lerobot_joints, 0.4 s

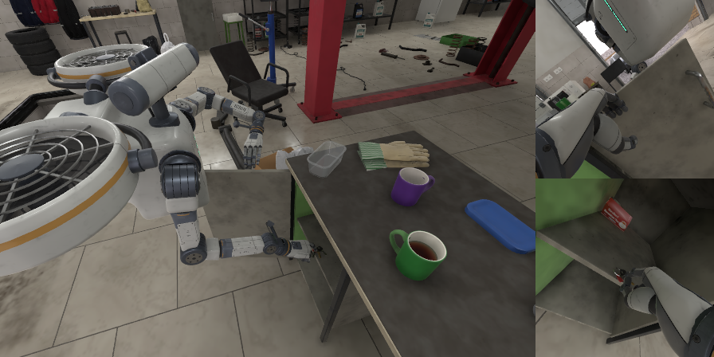R joints -12 2 0 87 -7 -26 11, 412 -196 5, 21 -3 -98, 97 -9 22, 0, tips 32 78 95, 28 102 124, 5 40 64, -10 38 59, -22 38 55. L joints 63 69 -86 100 147 -76 -106, 286 152 269, -21 -45 -87, 37 79 -50, 50, tips 15 -14 124, 21 -79 125, 4 -79 125, -12 -80 122, -27 -82 109. Torso joints 348. Camera 166 -668 922, 17 72 -67, 96 -28 -5
{"right_j1.pos": -12.4, "right_j2.pos": 2.1, "right_j3.pos": 0.3, "right_j4.pos": 87.1, "right_j5.pos": -6.6, "right_j6.pos": -25.6, "right_j7.pos": 10.7, "right_grip.pos": 0, "right_thumb_x.pos": 32.3, "right_thumb_y.pos": 78.4, "right_thumb_z.pos": 94.8, "right_index_x.pos": 28.0, "right_index_y.pos": 101.9, "right_index_z.pos": 123.8, "right_middle_x.pos": 5.3, "right_middle_y.pos": 40.1, "right_middle_z.pos": 63.9, "right_ring_x.pos": -10.1, "right_ring_y.pos": 37.7, "right_ring_z.pos": 59.0, "right_little_x.pos": -22.0, "right_little_y.pos": 37.7, "right_little_z.pos": 54.8, "left_j1.pos": 62.9, "left_j2.pos": 69.1, "left_j3.pos": -86.3, "left_j4.pos": 99.6, "left_j5.pos": 146.6, "left_j6.pos": -75.7, "left_j7.pos": -105.6, "left_grip.pos": 52, "left_thumb_x.pos": 15.0, "left_thumb_y.pos": -14.2, "left_thumb_z.pos": 124.3, "left_index_x.pos": 20.8, "left_index_y.pos": -78.8, "left_index_z.pos": 125.4, "left_middle_x.pos": 4.0, "left_middle_y.pos": -79.5, "left_middle_z.pos": 125.3, "left_ring_x.pos": -12.4, "left_ring_y.pos": -80.2, "left_ring_z.pos": 121.7, "left_little_x.pos": -27.4, "left_little_y.pos": -81.9, "left_little_z.pos": 109.0, "t1.pos": 348.1}

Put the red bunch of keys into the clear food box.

{"right_j1.pos": -16.2, "right_j2.pos": -3.1, "right_j3.pos": 4.8, "right_j4.pos": 83.0, "right_j5.pos": -14.6, "right_j6.pos": -6.5, "right_j7.pos": 13.0, "right_grip.pos": 0, "right_thumb_x.pos": 32.2, "right_thumb_y.pos": 78.4, "right_thumb_z.pos": 94.9, "right_index_x.pos": 28.8, "right_index_y.pos": 109.0, "right_index_z.pos": 122.0, "right_middle_x.pos": 5.3, "right_middle_y.pos": 40.2, "right_middle_z.pos": 63.8, "right_ring_x.pos": -10.4, "right_ring_y.pos": 37.8, "right_ring_z.pos": 59.3, "right_little_x.pos": -21.7, "right_little_y.pos": 37.4, "right_little_z.pos": 55.2, "left_j1.pos": 62.9, "left_j2.pos": 69.1, "left_j3.pos": -86.3, "left_j4.pos": 99.5, "left_j5.pos": 146.6, "left_j6.pos": -75.7, "left_j7.pos": -105.7, "left_grip.pos": 52, "left_thumb_x.pos": 15.2, "left_thumb_y.pos": -14.6, "left_thumb_z.pos": 124.3, "left_index_x.pos": 20.7, "left_index_y.pos": -79.0, "left_index_z.pos": 125.5, "left_middle_x.pos": 4.2, "left_middle_y.pos": -79.9, "left_middle_z.pos": 125.0, "left_ring_x.pos": -12.4, "left_ring_y.pos": -80.1, "left_ring_z.pos": 121.7, "left_little_x.pos": -27.4, "left_little_y.pos": -82.6, "left_little_z.pos": 108.8, "t1.pos": 348.7}
